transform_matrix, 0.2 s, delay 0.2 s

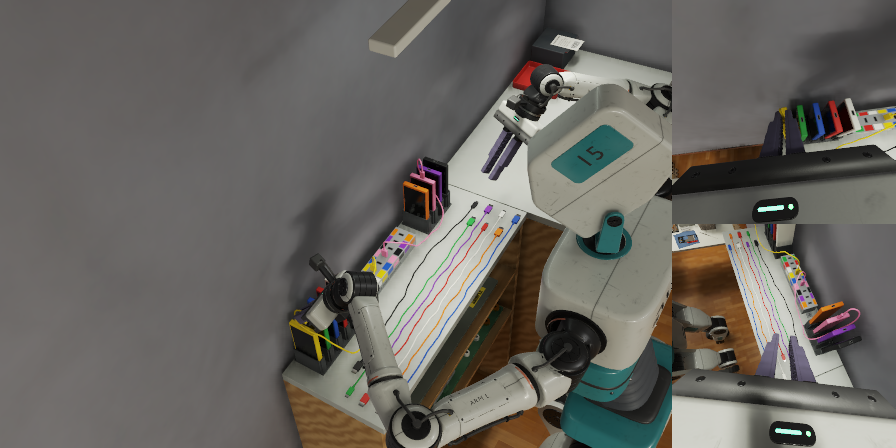R 419 -253 230, 28 48 -83, 89 -46 2, 19. L 593 319 204, 64 0 -77, 0 -100 0, 6. Base. Camera -139 1036 1544, 44 -53 -72, -83 -55 -11
right matrix: 0.373 0.886 0.275 0.419 0.742 -0.463 0.485 -0.253 0.557 0.024 -0.830 0.230; gripper: 0.019
left matrix: 0.770 -0.003 0.639 0.593 -0.004 -1.000 0.001 0.319 0.639 -0.003 -0.770 0.204; gripper: 0.006
base: 0.000 0.000 0.000

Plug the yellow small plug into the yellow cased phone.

right matrix: 0.372 0.886 0.275 0.419 0.742 -0.462 0.485 -0.253 0.557 0.024 -0.830 0.230
left matrix: 0.768 -0.002 0.640 0.603 -0.004 -1.000 0.001 0.319 0.640 -0.003 -0.768 0.188; gripper: 0.000
